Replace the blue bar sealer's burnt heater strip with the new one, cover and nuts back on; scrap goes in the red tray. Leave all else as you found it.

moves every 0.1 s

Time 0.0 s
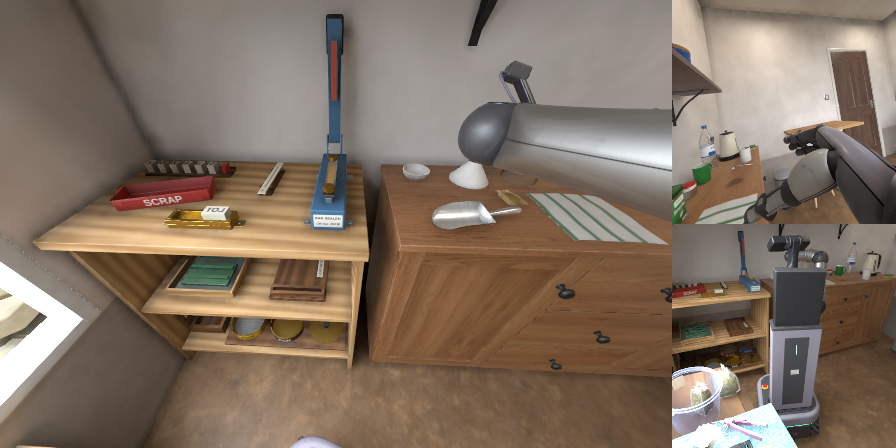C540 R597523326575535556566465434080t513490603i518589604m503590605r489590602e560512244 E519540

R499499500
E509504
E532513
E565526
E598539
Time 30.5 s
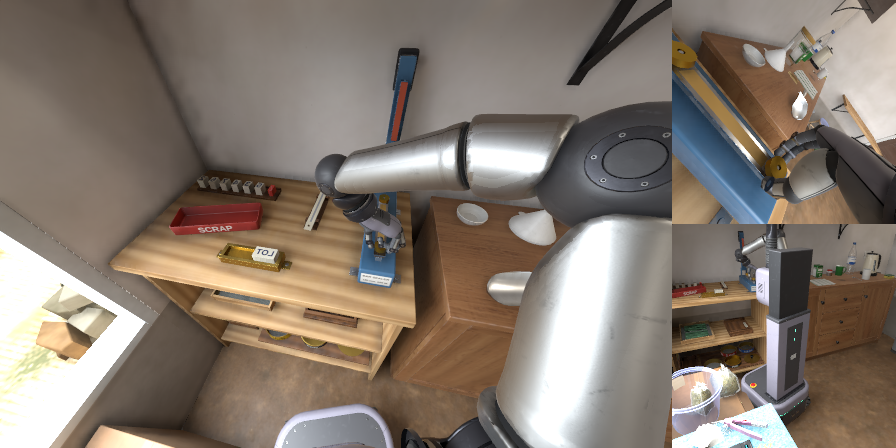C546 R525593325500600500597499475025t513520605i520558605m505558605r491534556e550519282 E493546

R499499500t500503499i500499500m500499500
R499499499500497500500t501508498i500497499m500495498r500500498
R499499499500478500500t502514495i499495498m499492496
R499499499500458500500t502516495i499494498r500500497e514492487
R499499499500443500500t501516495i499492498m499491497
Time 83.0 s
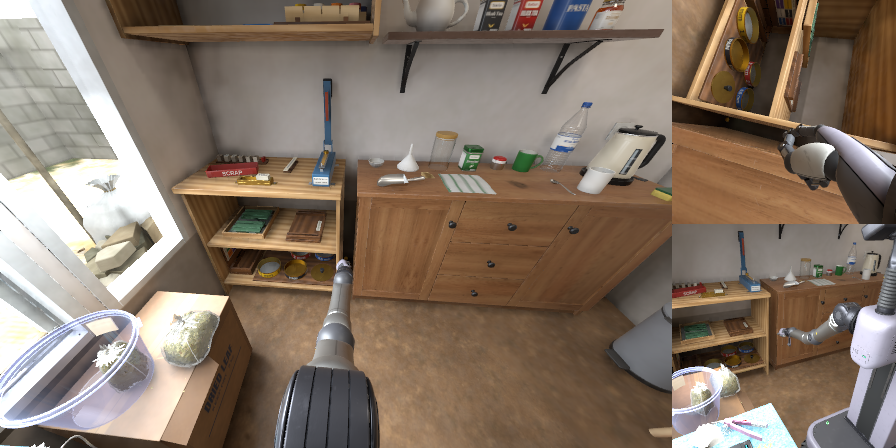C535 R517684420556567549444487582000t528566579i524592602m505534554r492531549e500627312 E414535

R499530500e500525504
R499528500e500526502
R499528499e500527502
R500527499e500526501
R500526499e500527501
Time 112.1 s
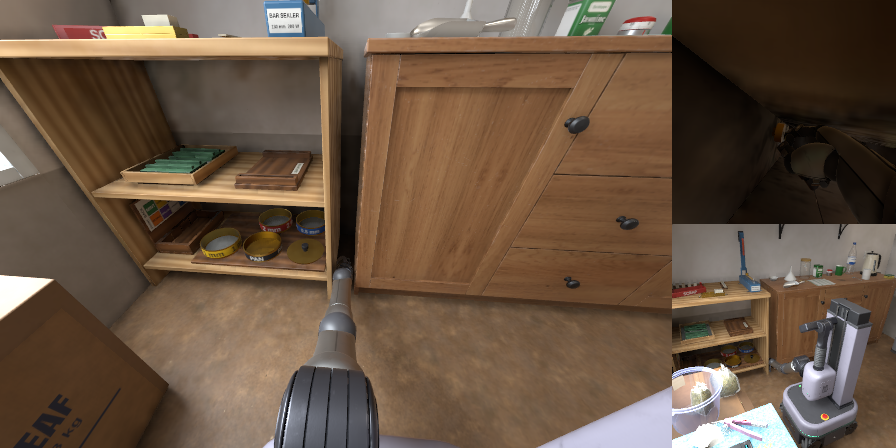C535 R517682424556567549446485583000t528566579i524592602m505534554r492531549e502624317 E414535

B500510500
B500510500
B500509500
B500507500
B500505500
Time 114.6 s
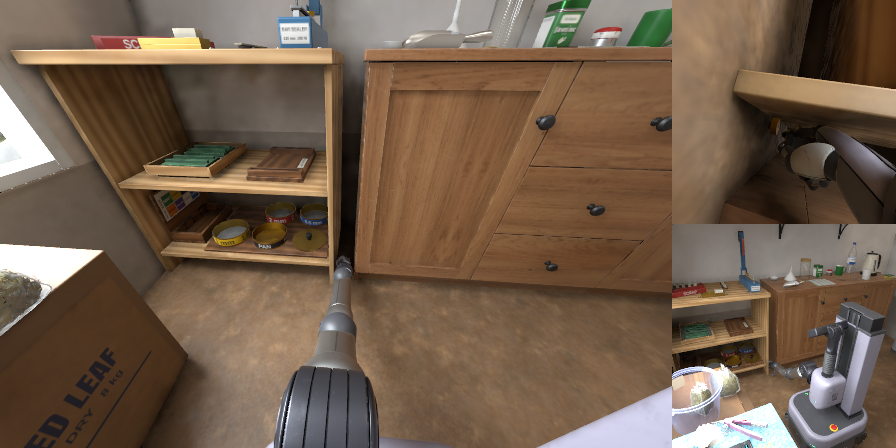C535 R516682424555567549446485583000t528566579i525592602m505534554r492531549e502624316 E414535

hold
hold
B500496500
B499484500
B497471500
B497467500
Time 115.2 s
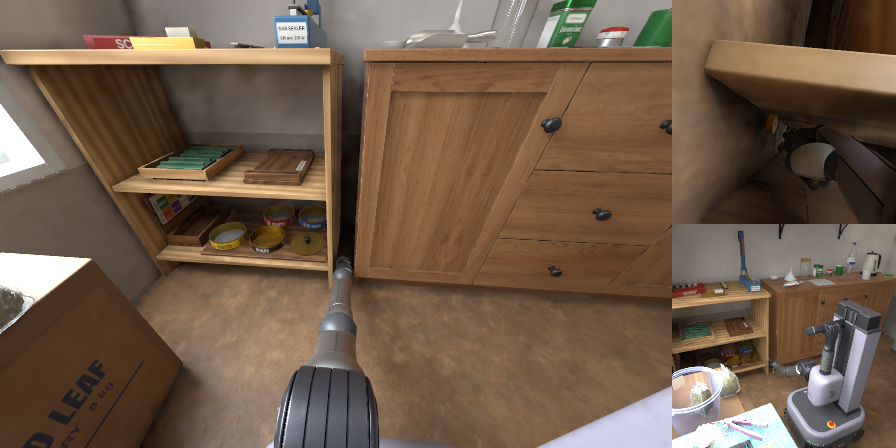C535 R517682424555567549446485583000t528566579i525592602m505534554r492531549e501624314 E414535

B498476500
hold
hold
hold
hold
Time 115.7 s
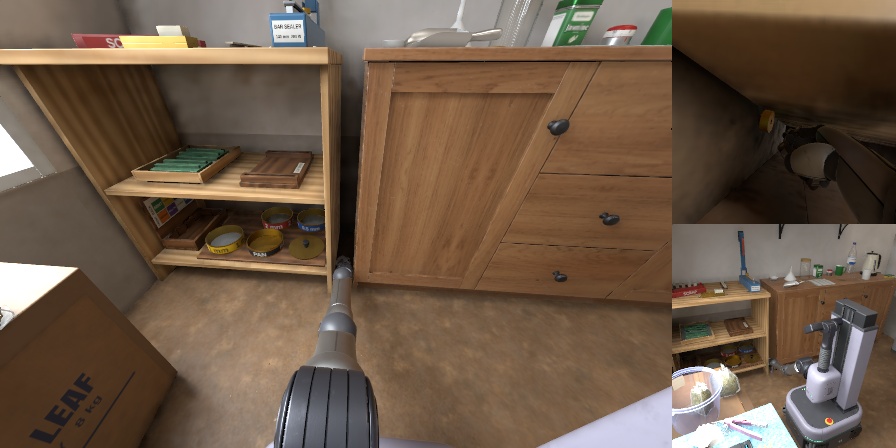C535 R516682424555567549446485583000t528566579i525592602m505534554r492531549e502624316 E414535

hold
hold
R501499494500500502500
R499500488500500504500
R498501483501500505500
R496501482501500507500
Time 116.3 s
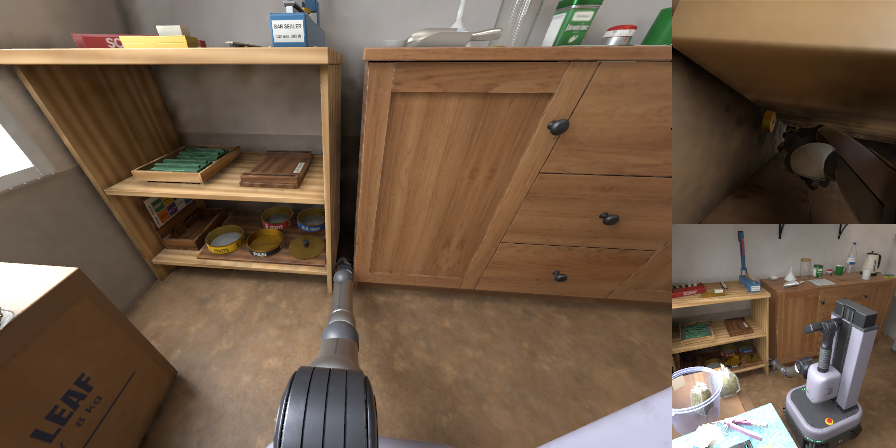C535 R516682421553569549447483583000t528566579i525592602m505534554r492531549e504628312 E414535

R495503486501500510500
R494505491501500514500
R493506495501500516500
R493507497502501518500
R493507498502501518500
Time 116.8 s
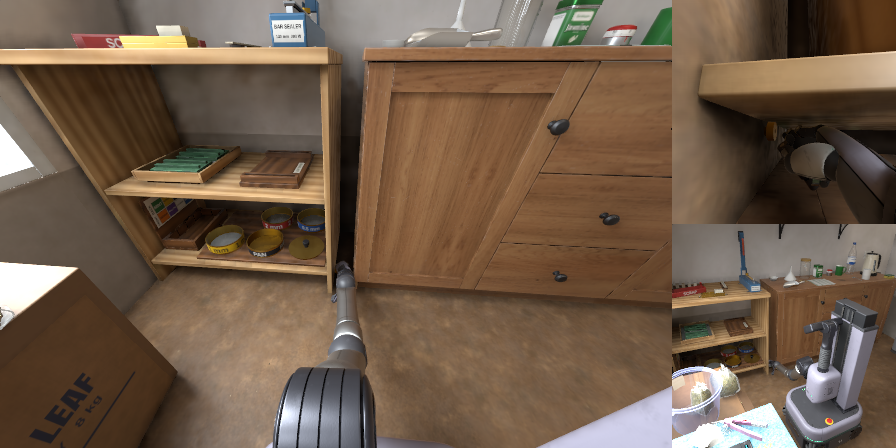C535 R513684417540577550451472583000t528566579i525592602m505534554r492531549e508632307 E414535

R493507498502501517500
R495504499501500512500
R498502499500500507500
hold
hold
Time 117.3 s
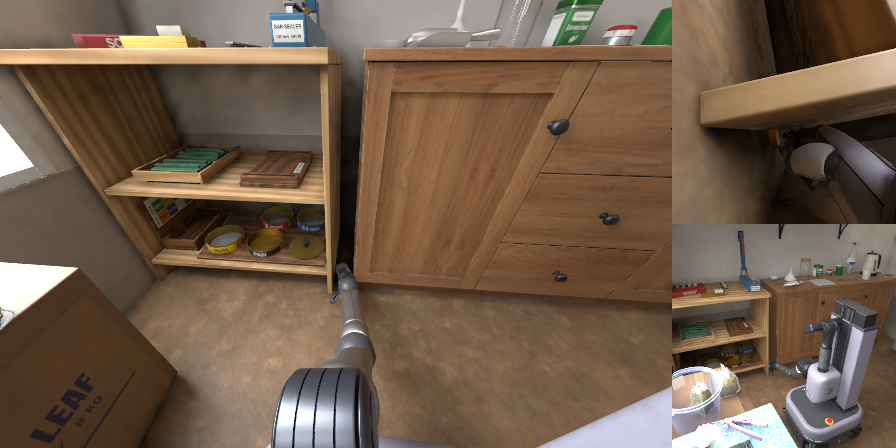C535 R511687417528582551457463582000t528566579i525592602m505534554r492531549e512630308 E414535

hold
hold
R500502499
R500504499
R499506499
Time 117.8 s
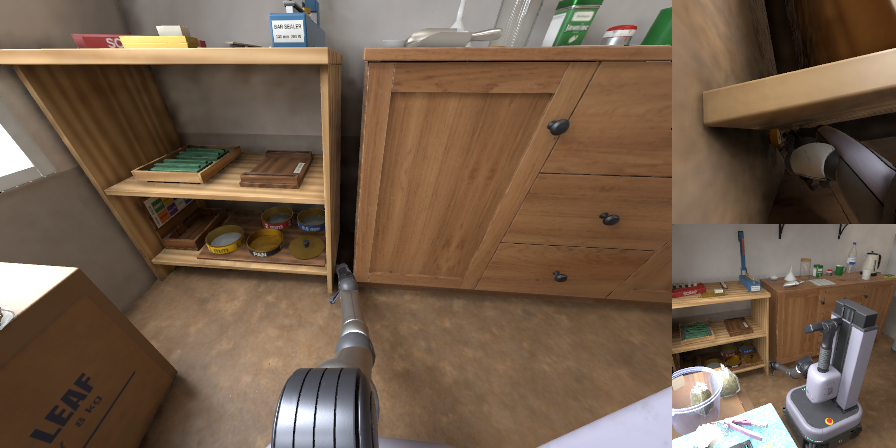C535 R511687417528582550457464583000t528566579i525592602m505534554r492531549e512630308 E414535

R499506500
hold
hold
Ri500499500
hold
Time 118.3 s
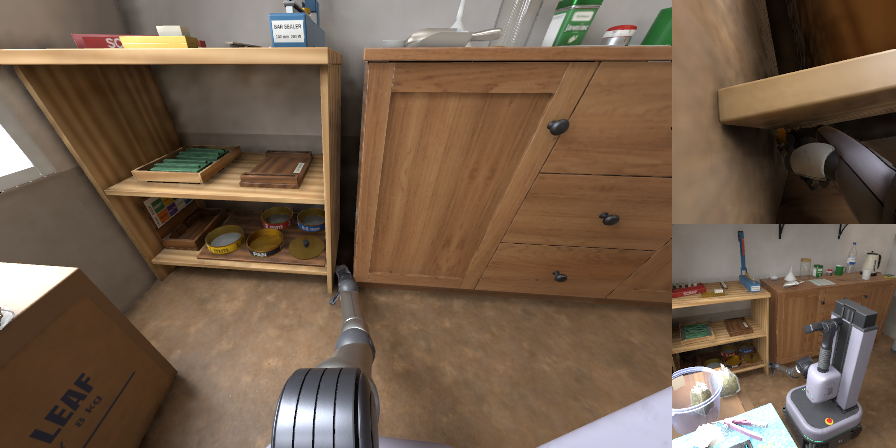C535 R511689417527582551457463582000t528566579i524594602m505534554r492531549e512629309 E414535

hold
hold
Ri501498500
B500501500
Ri501497501 B500502500
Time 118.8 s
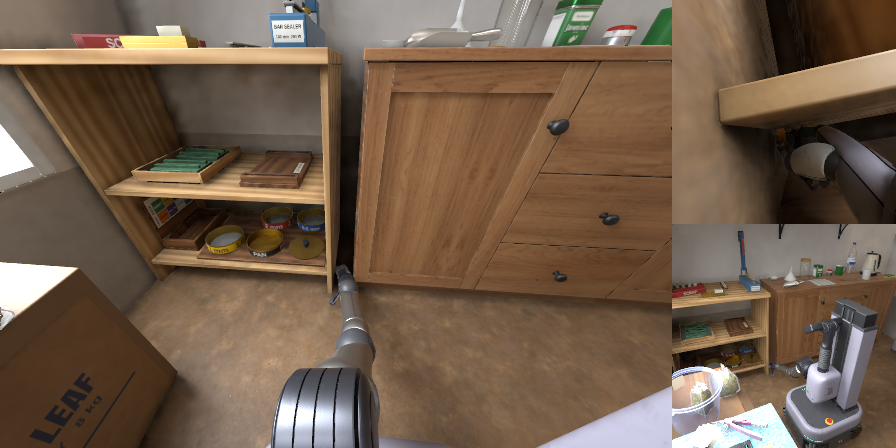C535 R511689417527582551457463582000t528566579i524594601m505534554r492531549e512629309 E414535

B500504500
B500505500
B500507500
Ri501496502 B499508500
Ri501495502 B499509500
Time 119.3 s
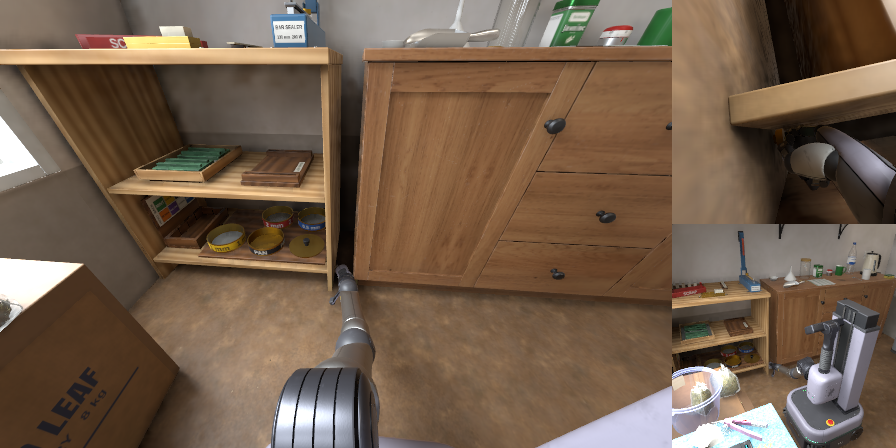C535 R511689417527582551457463582000t528566579i524594601m505534554r492531549e512629309 E414535

B499509500
B500510500
Ri501494502 B500510500
B500510501
Ri501494502 B499510501
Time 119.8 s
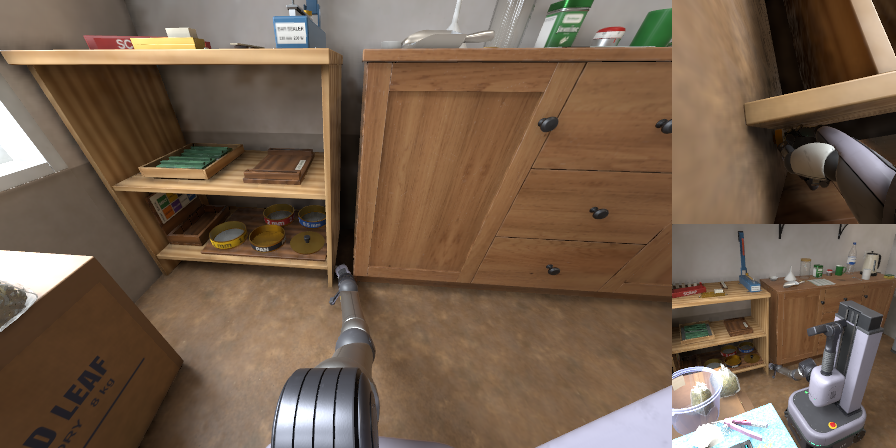C535 R511689417527582551457463582000t528566579i524593602m505534554r492531549e512629309 E414535

B499510500
Ri501494502 B500510500
B500509500
B500508500
Ri502494502 B499507500
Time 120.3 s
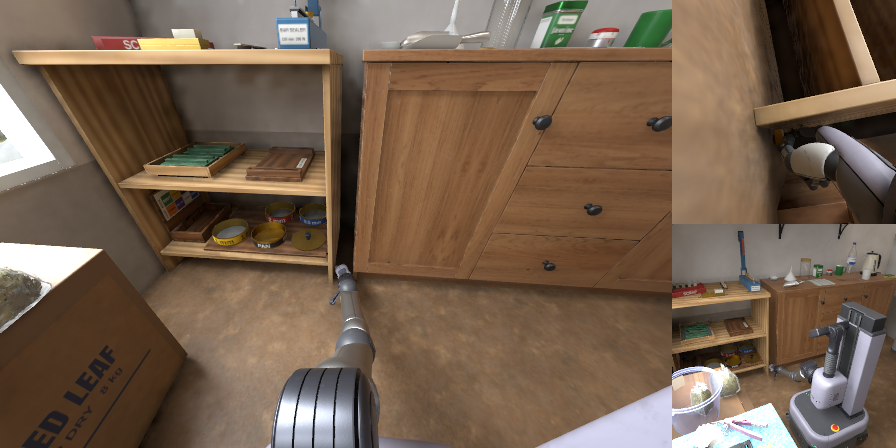C535 R511689417527582551457463582000t528566579i524593602m505534554r492531549e512629309 E414535

B500505500
B500504500
Ri501494502
hold
hold
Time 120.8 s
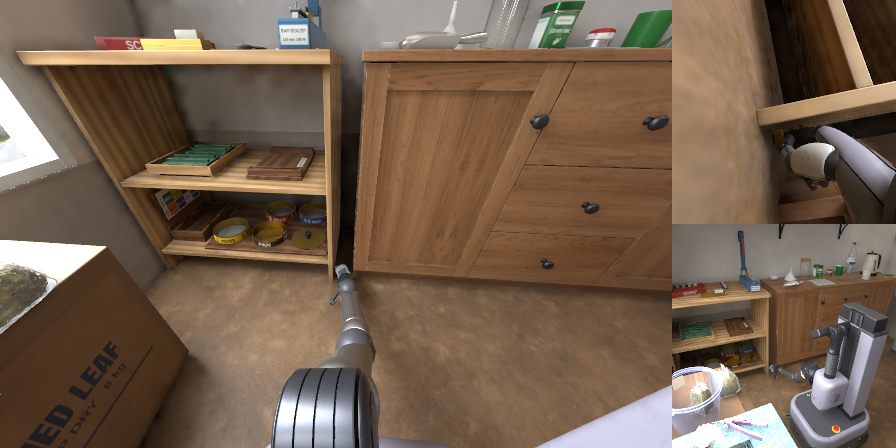C535 R511689417527582551457463582000t528566579i524592602m505534554r492531549e512629309 E414535

hold
R500499500500500500500 B499504500
B497516500
B495532500
B493545501
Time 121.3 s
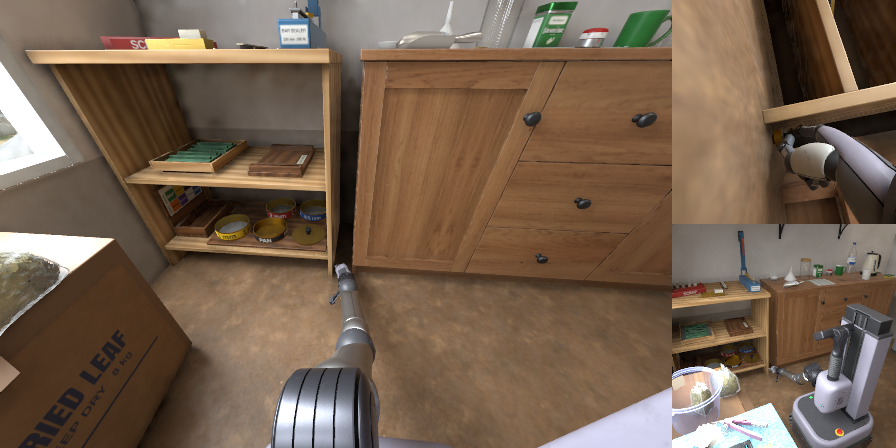C535 R511688417527581551457462582000t528566579i524591602m505534554r492531549e512629311 E414535

B493548501
Ri501495501 B494542501
B496528500
Ri500498500 B498512500
Ri500498500
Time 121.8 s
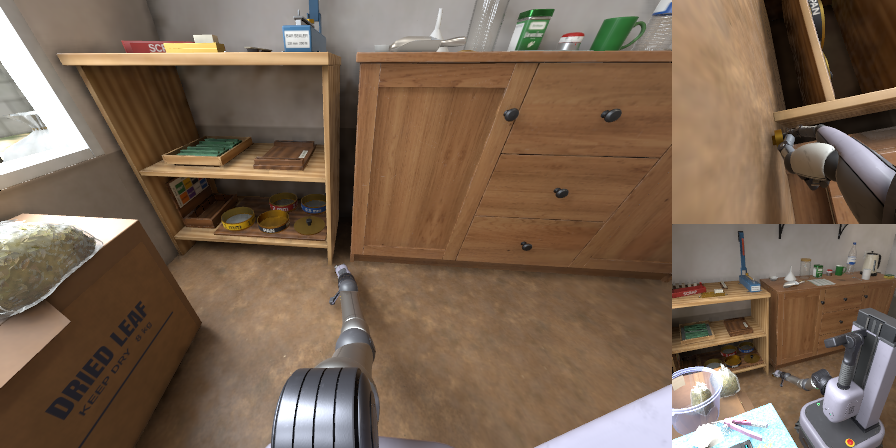C535 R511689418527582551457462582000t528566579i525589603m505534554r492531549e512629309 E414535

Ri500500501
Ri500500501
Rt500499501i500501500
Ri500501499
Ri500503499
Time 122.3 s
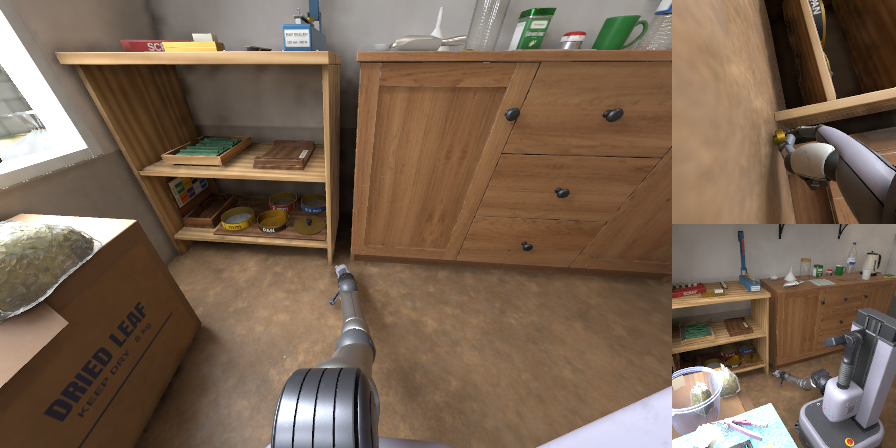C535 R511689417527582551457463582000t527566578i525590603m505534554r492531549e512629309 E414535

Rt500499502
hold
hold
Rt500499501
hold
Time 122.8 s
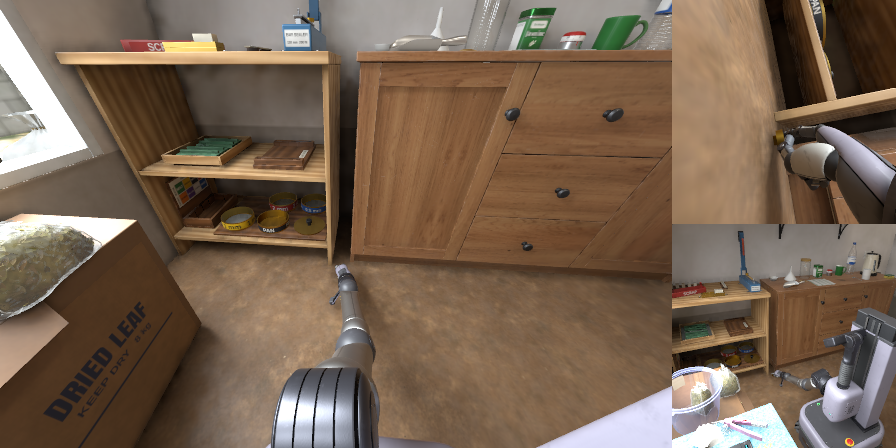C535 R511689417527582551457463582000t528565580i525592602m505534554r492531549e512629309 E414535

R500498500
R500496500
R499492500
R499486500499500501500t500501499
R497480499497501502500
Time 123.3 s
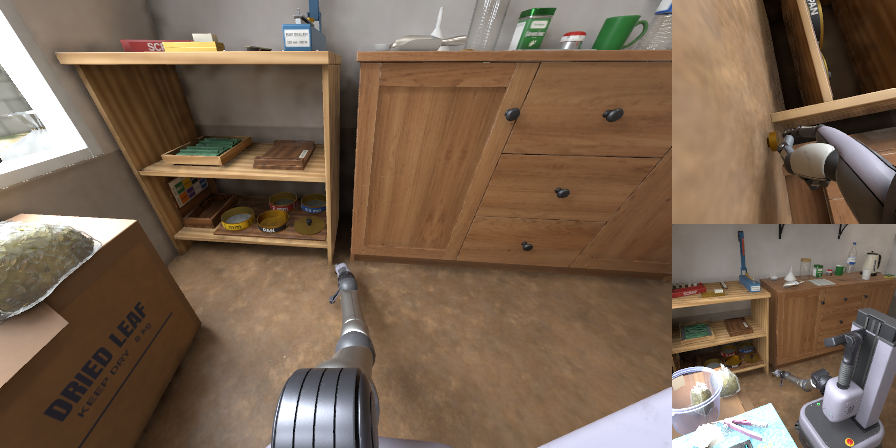C535 R511686417527582551457463583000t528565580i525592602m505534554r492531549e512630308 E414535

R495474497494502504500
R493472492490504506500
R491470488487505508500e478511490
R491472485484506510500e473508494
R492476483482507511500e473504499
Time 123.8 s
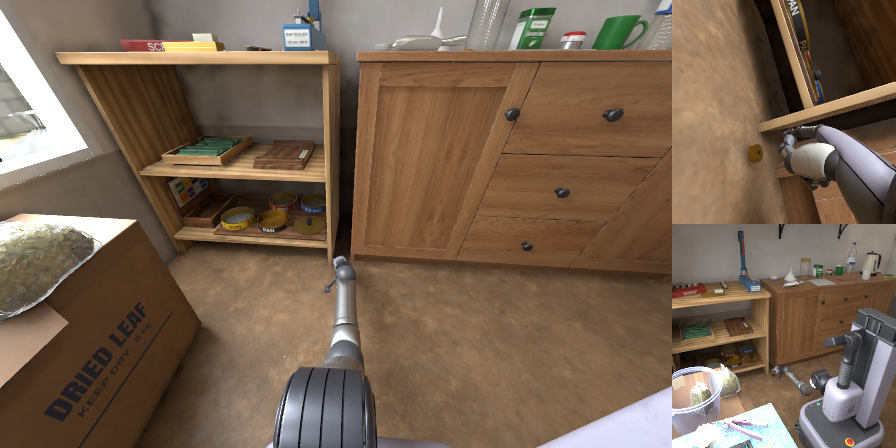C535 R507676413520591535466473590000t527566579i525592602m505534554r492531549e506634304 E414535

R494483482481507512500e477500503
R495488482481507512500e479497506
R496493482482506512500e481494508
R496495483483506511500e486494508
R497496485485505510500e491494508
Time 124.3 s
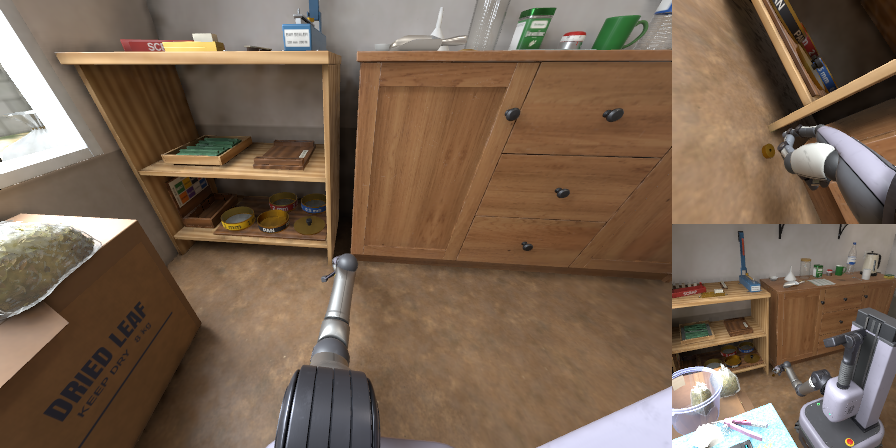C535 R505672405506599510477492597000t527566579i525592602m505534554r492531549e497633306 E414535

R498497489488504508500e493495507
R499498492492503505500e493495506
R499499495495502503500
hold
hold
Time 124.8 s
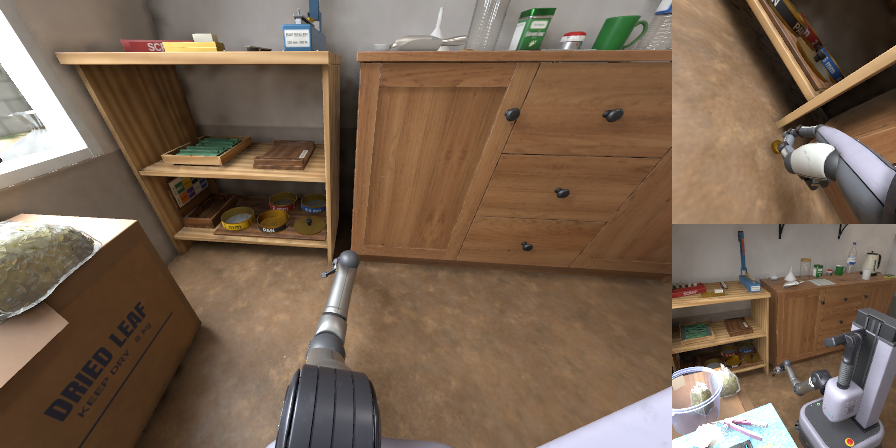C535 R504672402500600500481500598000t527566579i525592602m505534554r492531549e495632307 E414535

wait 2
Rt500496504i499500500m500499502
Rt498481518i498499501m500499517r500501501
Rt493456526i496498502m500516541r500501503
Rt490441522i496497502m500541548r500501504
Rt488441509m501551536r500501504
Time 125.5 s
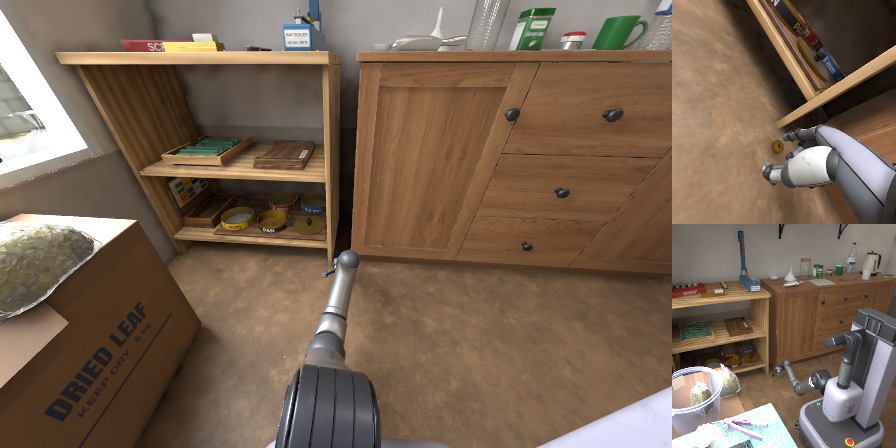C535 R504672402500600500481500598039t521521606i521590604m504555599r492532553e495632308 E414535

Rt490460499m501543514r500501503
Rt494478496m501525501r500501502
hold
hold
hold
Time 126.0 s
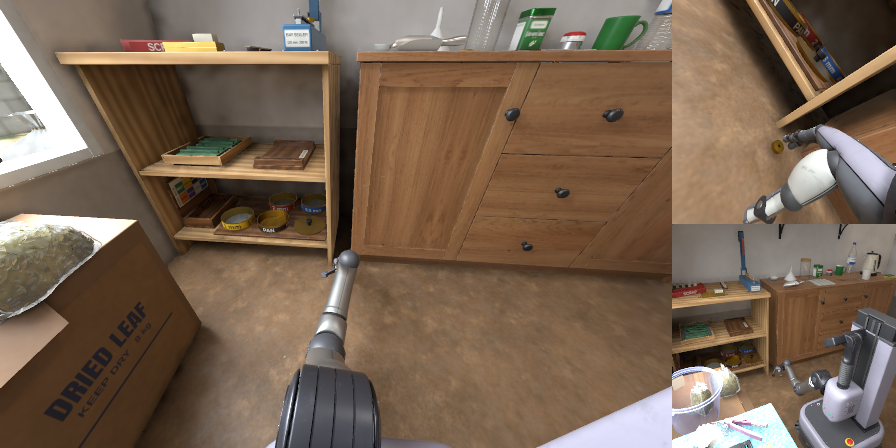C535 R504672402500600500481500598080t513490603i520589604m505589605r492533555e495632308 E414535

B500493500
B501479500
B502467500
B502465500
B501476500
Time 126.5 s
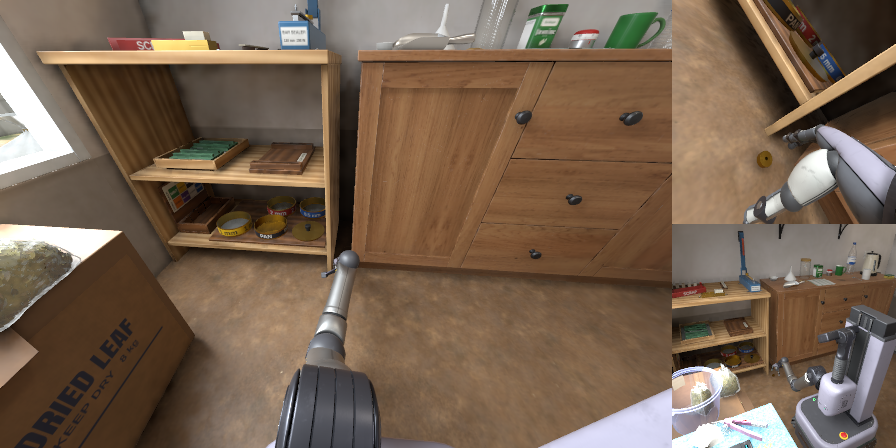C535 R504672402500600500481500598080t513490603i520589604m505589605r492533555e495632306 E414535

hold
hold
hold
hold
hold
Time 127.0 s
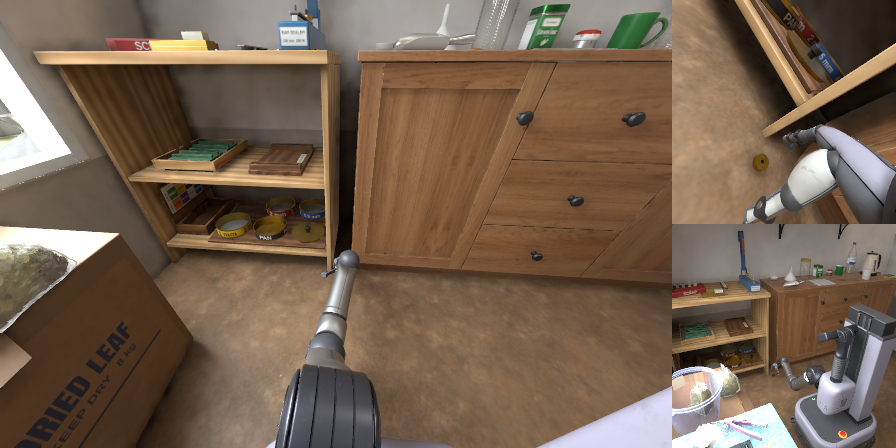C535 R504672402500600500481500598080t513490603i520589604m505589605r492533555e495632308 E414535

hold
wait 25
R499503503t500503501i500498500m500498500
R498508507t500515501i500490501m500489500
R497514512t500517501i500486501m500487500
R497519516i500487500m500488500
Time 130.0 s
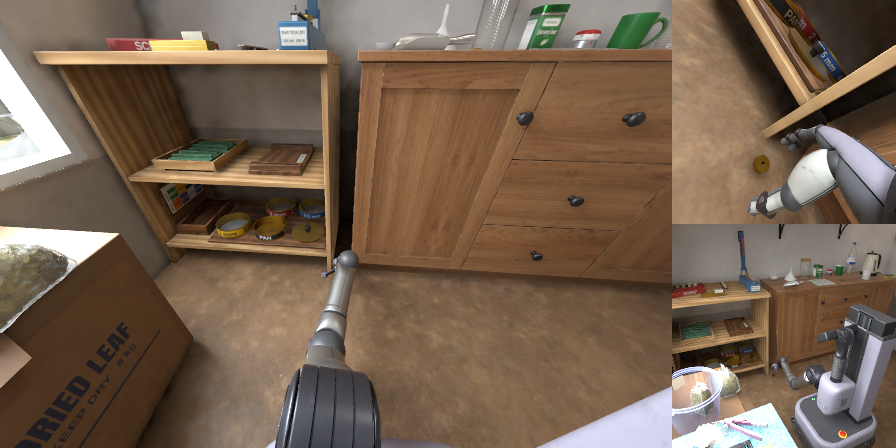C535 R504674404500600500481500598067t513501605i520580605m505581605r492533555e495631309 E414535

R497522515t500512500i500488500m500488500
R498523512t499507500i500488500m500488500
R498522507t500508500i500493500m500488500
R499520504t500506500i500495500m500495500
R500516501t500501500i500499500
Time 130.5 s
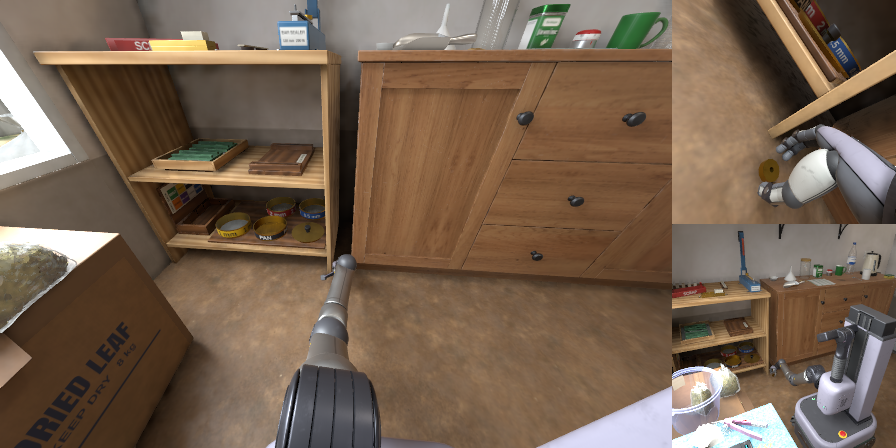C535 R503683409500600500481500598039t513514604i520566605m505565605r492533555e497626314 E414535

R500511501t500503500i500497500m500499500
R500506500t500501500m500498500
Rt500503500
Rt500501500
Rt500504500i500498500m500498500
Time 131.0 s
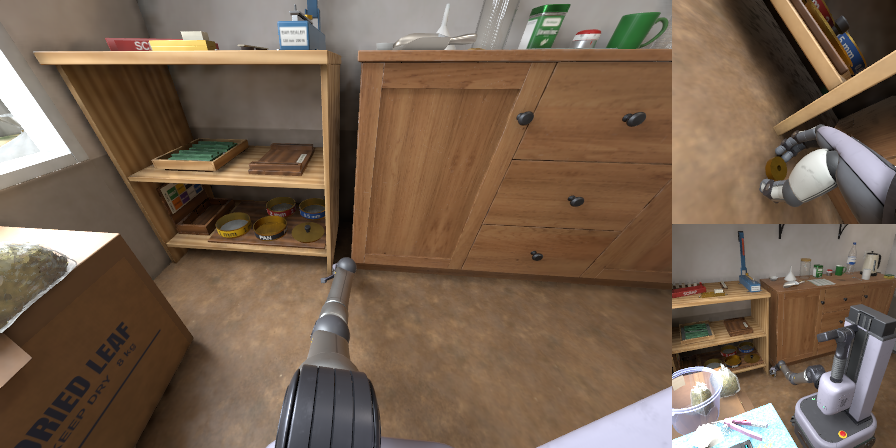C535 R503687409500600500481500598033t513517604i520563605m505563605r492533555e498625315 E414535

Rt500502500i500497500m500497500
Rt500504500i500495500m500495500
Rt500504500i500495500m500495500
Rt500504500i500495500m500495500
Rt500504500i500496500m500496500
Rt500503499i500499499m500499499
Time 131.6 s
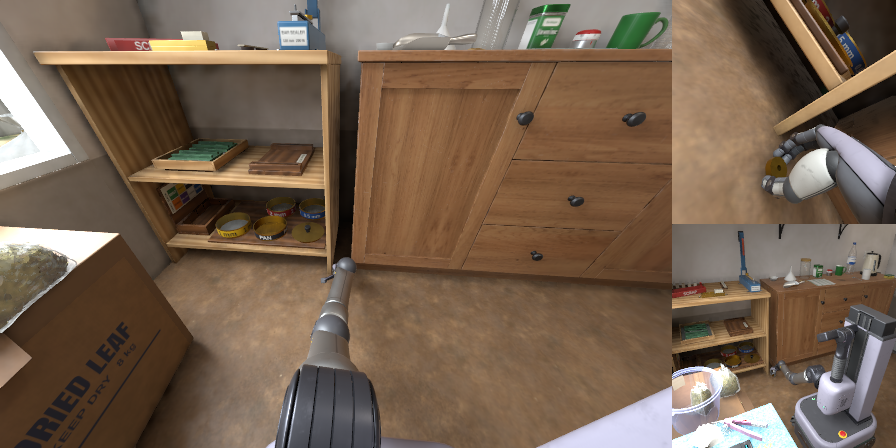C535 R503687409500600500481500598024t513521605i520556605m505557605r492533555e498625315 E414535

Rt500508498i499498499m500498499r500501498
Rt501511497i499497499m500496498r500500497
Ri499496499
Ri500494499m500494498r500500498
Rr500500498
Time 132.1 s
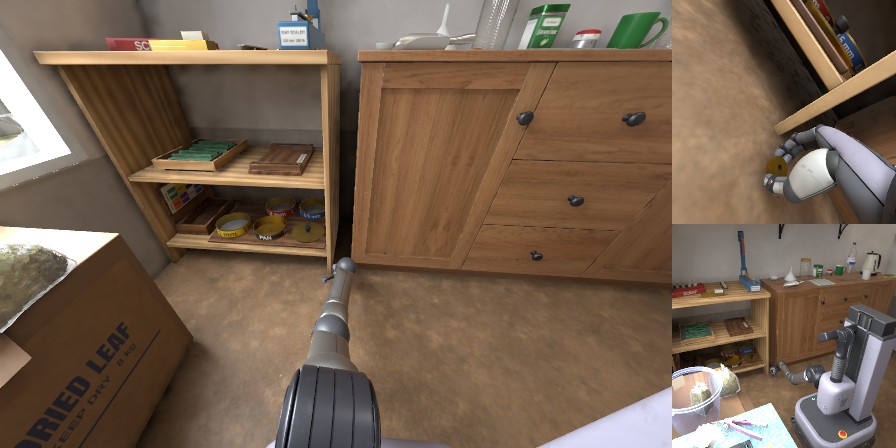C535 R503687409500600500481500598022t513523604i520556605m505557605r492534552e498625315 E414535

Rr500500498
R500499500t500510498i499495499r500500498
hold
R500497500r500500498
R500494500
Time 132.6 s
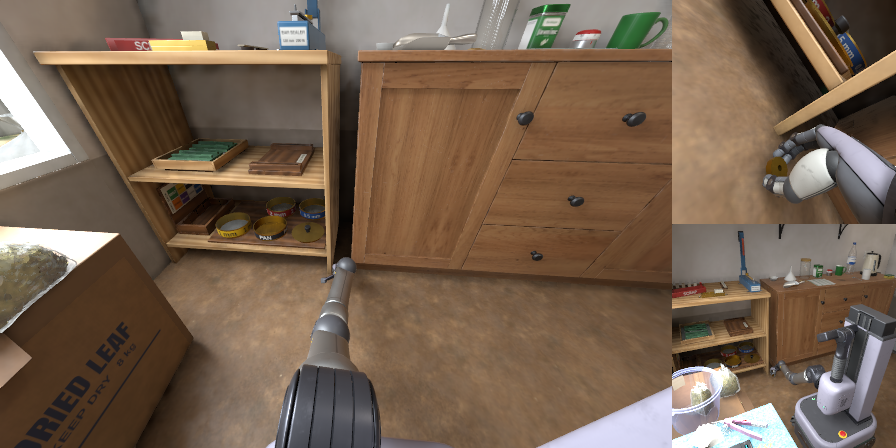C535 R503687409500600500481500598021t513522604i520556605m506557605r492534549e498625315 E414535

R500488498e500505495
R500481496r500501499e498508492
R500473491e495513487
R499465484e491516481
R498459476e486519476
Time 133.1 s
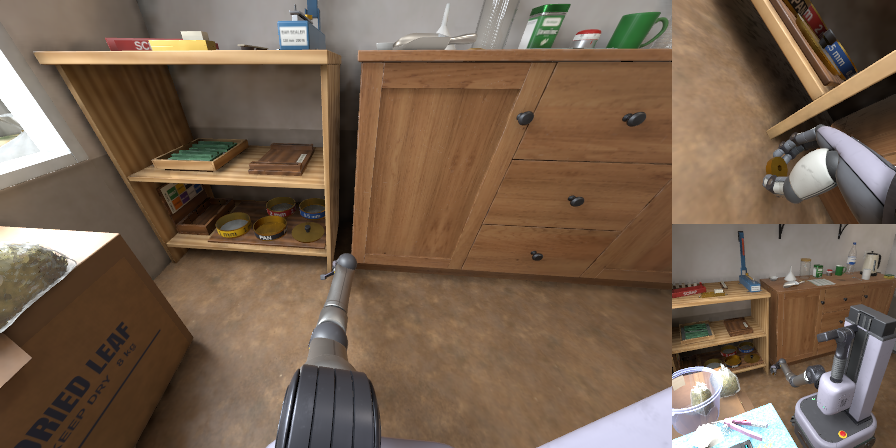C535 R503679406500600500481500598021t513522604i520556605m506557605r492535548e496629311 E414535

R497455469r499501499e477517476
R497452464e474514477
R497450461e477511478
R498450461e483509481
R497451463e488507485
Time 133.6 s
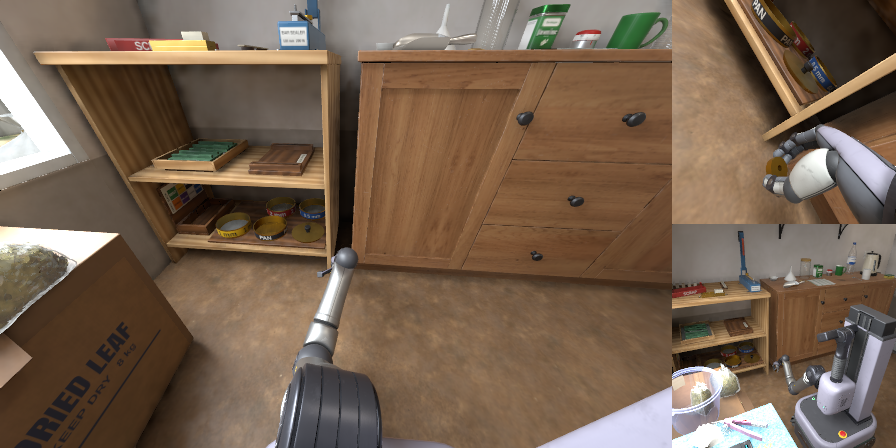C535 R502660393500600501481499598021t513522604i520556605m506557605r491536547e487635302 E414535

R497457468e491505489
R498466475e494503493
R499477483
R499487491
Rt502510498r500501500
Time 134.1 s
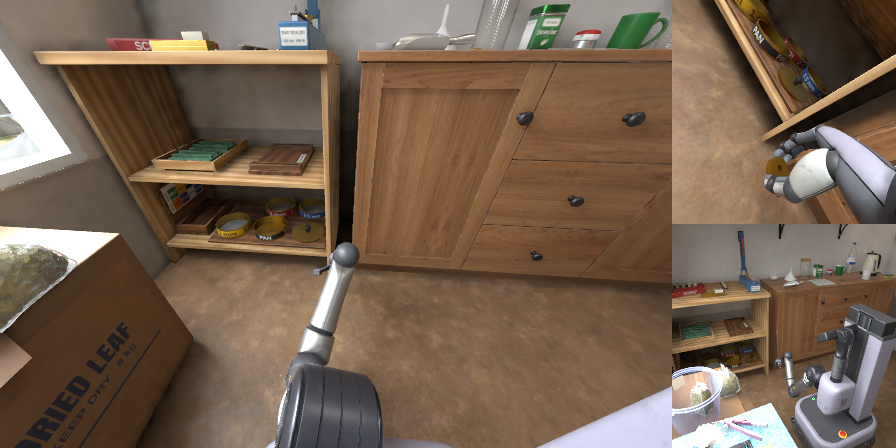C535 R501647383500600500481500598021t513522604i520556605m506557605r491536547e485636299 E414535

hold
hold
hold
R500498500
R500495500e501496500
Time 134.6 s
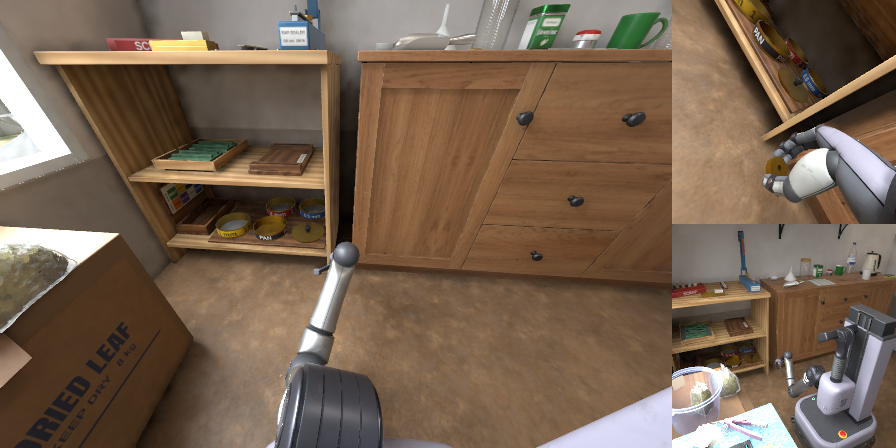C535 R501647383500600500481500598021t514522605i520556605m506557605r491537547e485636299 E414535

R500490500e501491500
R500484500e501485500
R500478500e500479500
R500473500e500475501
R500468500e499472502
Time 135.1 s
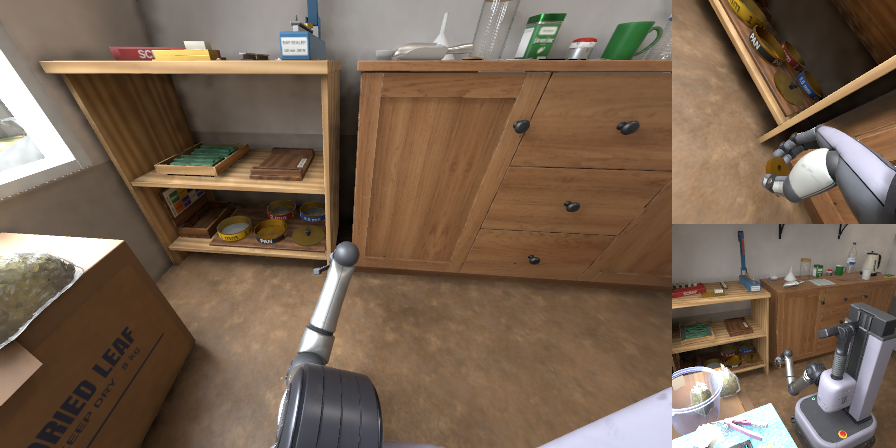C535 R501646383500600500481500598021t514522605i520556605m506557605r491537547e485636299 E414535

R500467500e499471502
R500468500e499471502
R500470499e500472501
R500471499e500473500
R500472499t500510497e500473500
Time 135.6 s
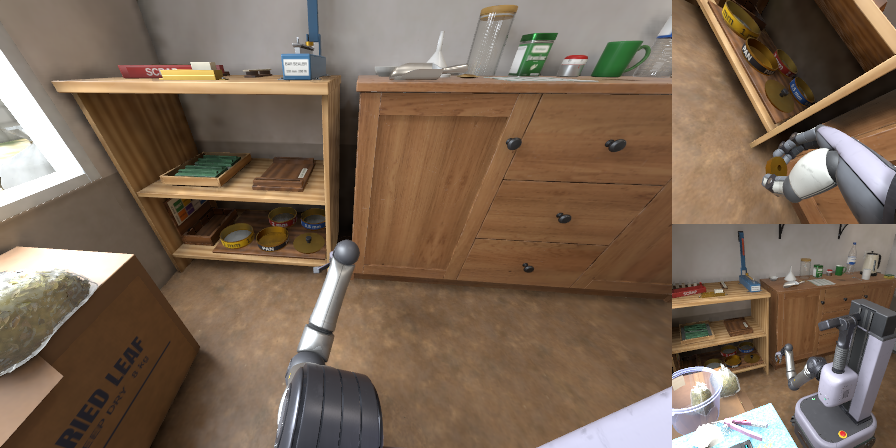C535 R501645383500600500481500598021t514522605i520556605m506557605r491537547e485636299 E414535

R500472500e500473500
R500473500e500473500
R500472500e500473500
R500472500e500473500
R500472500e500473500
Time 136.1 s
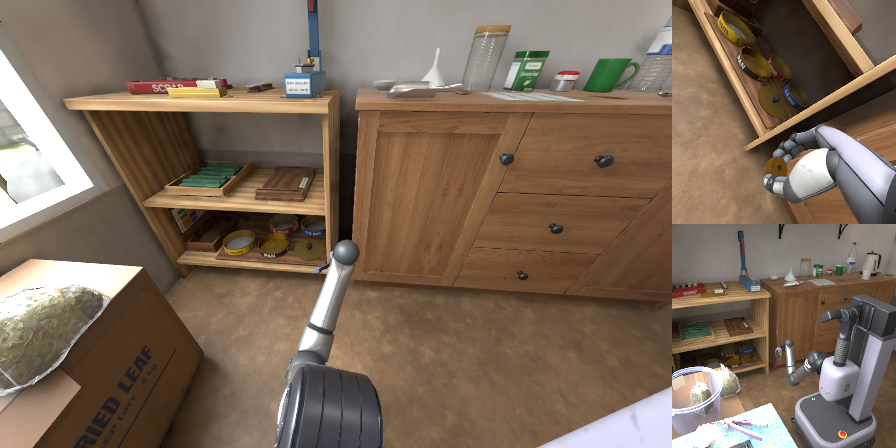C535 R501645383500600500481500598021t513522604i520556605m506557605r491537547e485636299 E414535

R500473500e500473499
R500472499e500473500
R500473499e500473499
R500472499e500473500
R500471500e500473500
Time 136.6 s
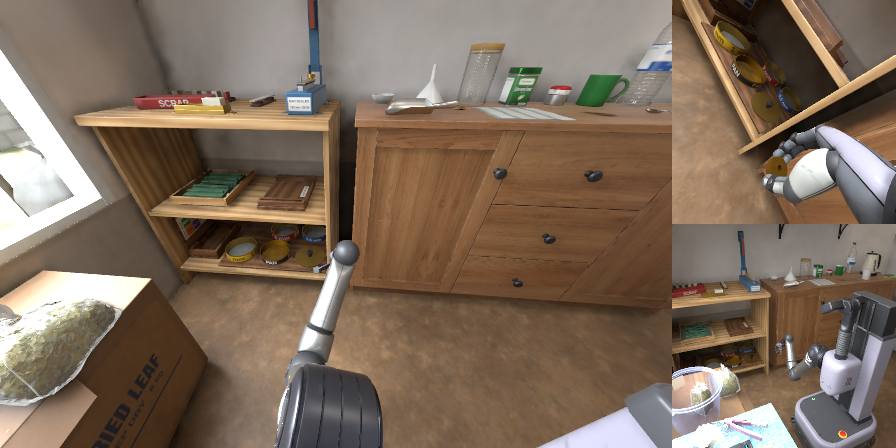C535 R501645383500600500481500598021t513522604i520556605m506557605r491537547e485636299 E414535

R500472500e501473500
R500471500e500472500
R499471500e500472500
R499472500e500472500
R500472499e500472500
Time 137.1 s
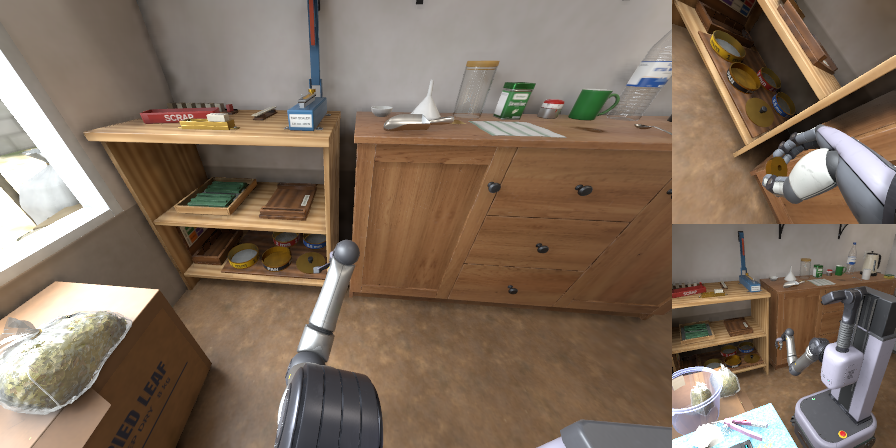C535 R501645383500600500481500598021t513522604i520556605m506557605r491537547e485636299 E414535

R500471499e500472500
R500471499e500472500
R500473500e500473499
R500477500e501474498
R500483500e501479497
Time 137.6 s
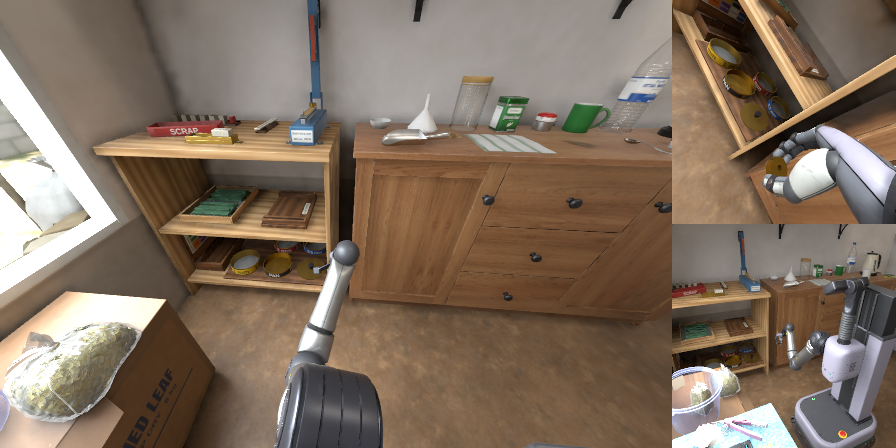C535 R501646383500600500481500598021t513522604i520556605m506557605r491537547e485636299 E414535

R500489499
hold
hold
hold
hold
R499495500e500497501
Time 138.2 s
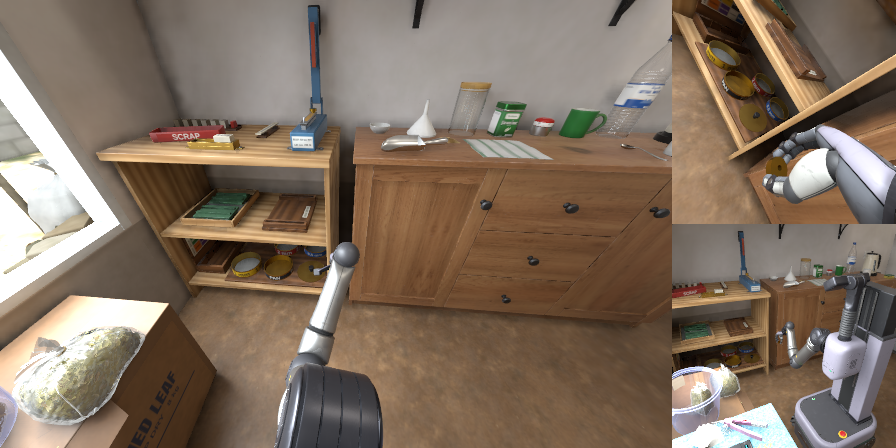C535 R501647383500600500481500598021t513522604i520556605m506557605r491537547e485636298 E414535

R499492500e500493501
R500486500e500487500
R500481500e500481500
R500475500e500476500
R500470499e500473501
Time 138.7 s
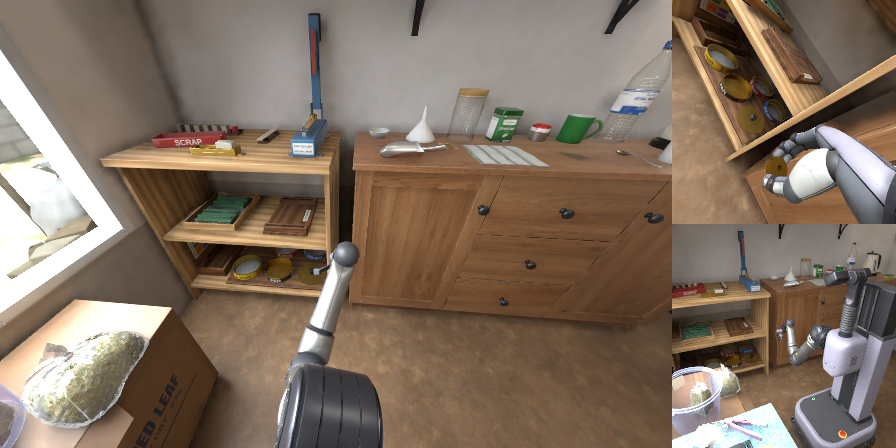C535 R501647383500600500481500598021t513522604i520556605m506557605r491537547e485637299 E414535

R500465499e499471503
R500467499e499471502
R500468500e500471502
R500470500e500472501
R500472500e500473500
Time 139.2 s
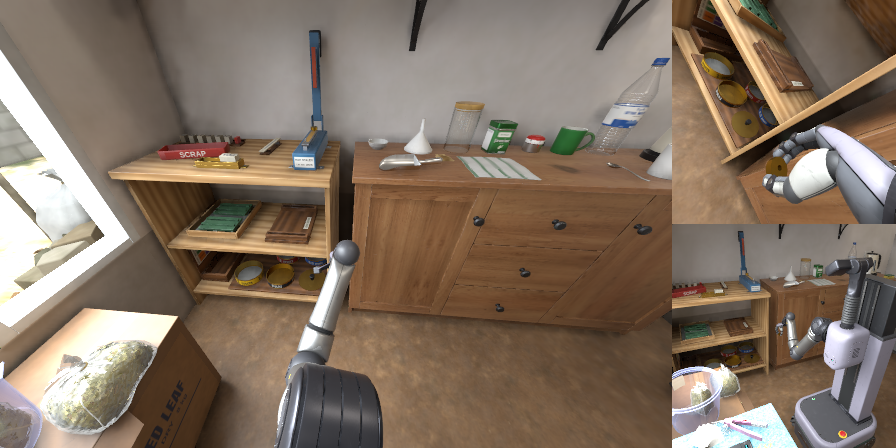C535 R501645383500600500481500598021t513522604i520556605m506557605r491537547e485637299 E414535

R499472499e500473500
R499473499e500473500
R499471499e500473500
R500472499e500473500
R500472500e500473500
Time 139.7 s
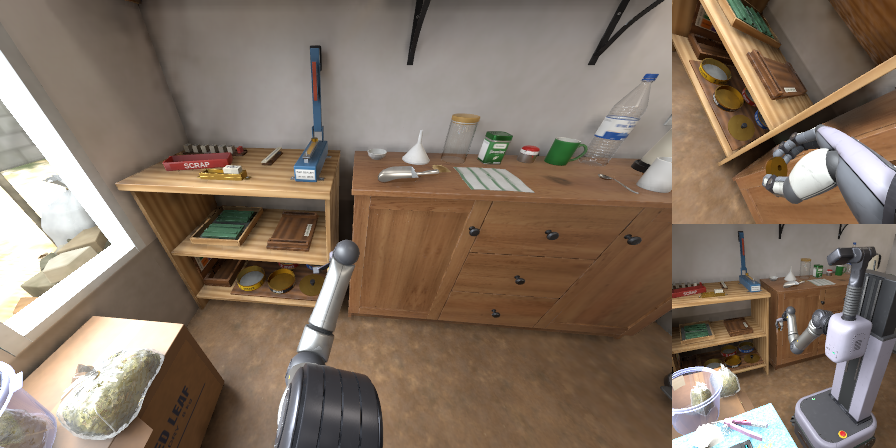C535 R501645383500600500481500598021t513522604i520556605m506557605r491537547e485637299 E414535

R500472500e500472501
R500472500e500472500
R500471499e500472500
R500472499e501472500
R500472499e501472500
